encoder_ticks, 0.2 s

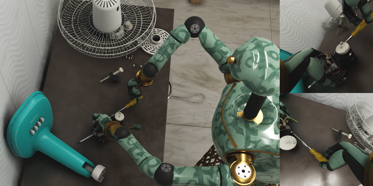R joints 129 30 32 104 100 46 -71, 425 -167 50, -15 39 -91, 66 -65 -39, 10, tips 12 26 105, 19 49 106, 3 50 105. L joints 92 10 73 62 92 29 -172, 531 -36 49, 13 -10 -99, -68 71 -17, 71, tips 4 1 103, 18 -84 106, 3 -81 105. Torso joints 568. Camera 373 714 1615, 2 -50 -86, -100 -9 3
3513,2386,2407,3234,3189,2567,1241,10,12,26,105,19,49,106,3,50,105,3090,2167,2876,2752,3095,2380,93,71,4,1,103,18,-84,106,3,-81,105,568

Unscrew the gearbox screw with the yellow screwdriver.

3563,2219,2351,3388,2881,2611,1666,1,17,43,99,17,36,100,3,47,104,3082,2165,2875,2752,3092,2371,90,56,15,-47,94,17,-54,107,3,-64,104,568
